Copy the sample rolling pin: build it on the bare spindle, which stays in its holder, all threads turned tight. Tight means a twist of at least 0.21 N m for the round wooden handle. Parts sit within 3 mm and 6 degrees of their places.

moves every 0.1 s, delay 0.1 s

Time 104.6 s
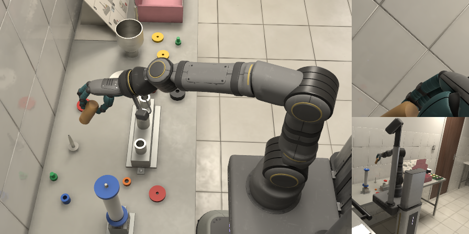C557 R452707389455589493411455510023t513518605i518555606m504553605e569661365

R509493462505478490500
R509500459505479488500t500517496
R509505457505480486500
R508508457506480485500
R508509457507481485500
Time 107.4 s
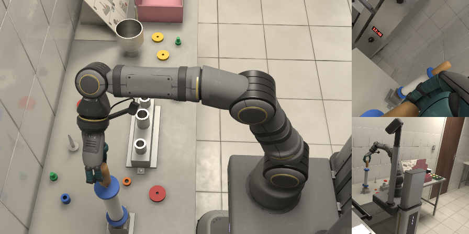C557 R462711349500600500483500401023t512518605i518555606m504553605e541668368

R500507499
R500509500t503517496
R499509500
R500508501
R500506501
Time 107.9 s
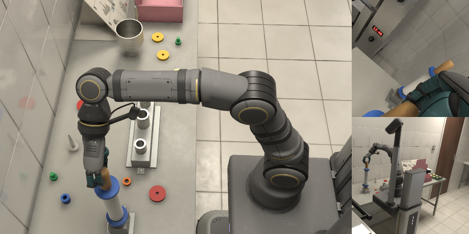C557 R462714348500600500483500401023t513518605i518555606m504553605e541667368

R500504501
hold
hold
R499500501501522500500
R499500501501545500500
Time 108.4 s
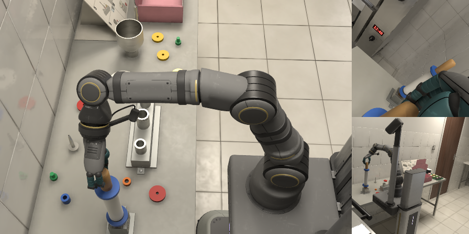C557 R462716348500600500479500402023t513518605i518555606m504553605e542667368

R499500502500564500500
R500500503500570500500
R499501503500570500500
R500501503500568501500
R500501502500566501500
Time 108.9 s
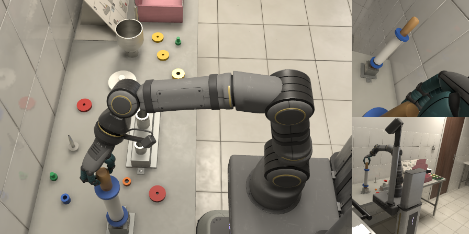C557 R462716349502600500410502457023t513518605i518555606m504553605e561661363

R500501502500564501500
R500501501500565500500
R500501502501568501500
R500501502501571501500
R499501503502573501500
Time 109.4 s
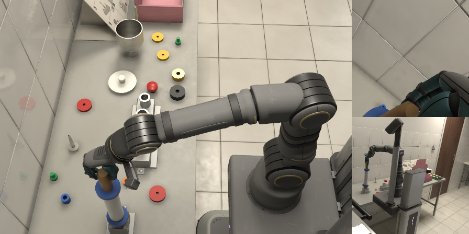C557 R463716349502600499407502536023t513518605i518555606m504553605e562661361

R499501503501574500500
R500501502501574500500
R501501501501574499500
R502501501502574499500
R502501500502562499500
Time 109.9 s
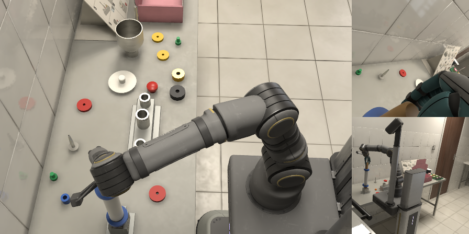C557 R463716349499600498480501598023t513518605i518555606m504553605e540668357

R502501500502540499500
R502501500501520499500
hold
hold
hold
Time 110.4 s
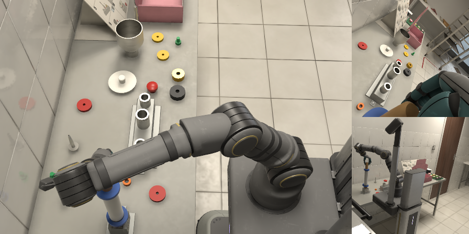C557 R463716349499600500525500597023t513518605i518555606m504553605e532674354

R500501502499499498500t501513497i499490497m500497499
Rt500504499i500497499m500499499
R500501502500496499500t500499500i500501500m500501500
R500501501500491499500t500499500m500502500
R500500501500474500500t500499500i500502500m500502500
